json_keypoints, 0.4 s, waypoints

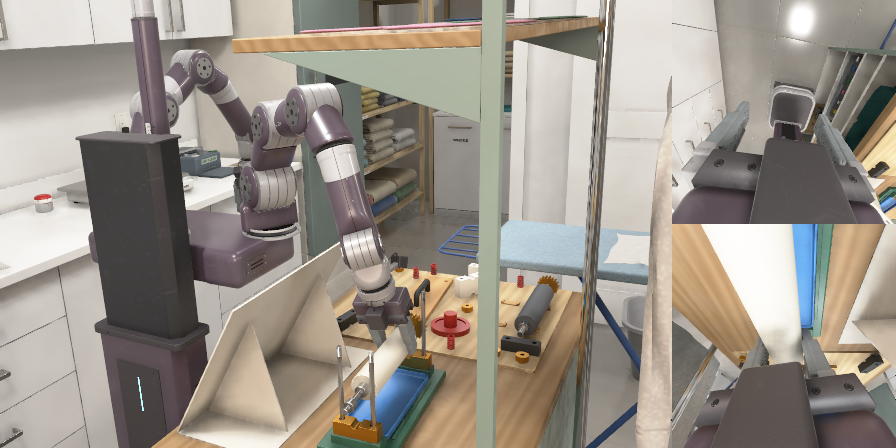R -70 -548 111, 32 -12 -94, -6 99 -15, 47. L 443 134 178, 0 0 -100, 0 -100 0, 94. Base. Camera -1117 -1024 693, 83 47 -28, 48 -88 -5
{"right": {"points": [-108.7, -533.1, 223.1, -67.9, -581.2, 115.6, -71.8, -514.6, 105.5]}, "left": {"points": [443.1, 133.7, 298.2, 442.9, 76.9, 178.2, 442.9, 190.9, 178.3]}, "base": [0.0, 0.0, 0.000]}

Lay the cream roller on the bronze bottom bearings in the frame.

{"right": {"points": [-110.8, -532.4, 186.6, -69.9, -575.4, 78.5, -73.0, -518.8, 70.0]}, "left": {"points": [443.5, 133.8, 298.1, 443.3, 76.9, 178.1, 443.3, 190.9, 178.1]}, "base": [0.0, -0.2, 0.001]}
